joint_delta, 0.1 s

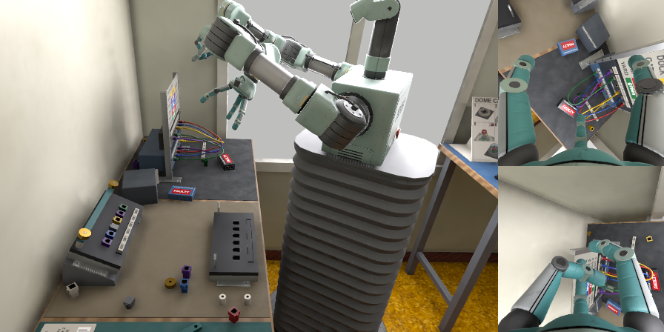R joints 96 12 -60 66 83 -112 -99, 738 -101 412, 71 -3 -71, -71 3 -71, 32, tips 0 27 107, 20 11 148, -19 11 147. L joints 119 9 -107 111 136 -127 -1, 476 94 280, 39 48 -78, 65 46 61, 142, tips 0 83 146, 71 -40 147, -71 -41 147. Torso joints 414. Base. Camera -144 1034 697, 42 -77 -48, -87 -50 5

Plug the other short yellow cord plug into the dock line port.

R500500500500500500500555t500419546i535520503m461523503 Lt500500500i500500500m500500500 B500500500
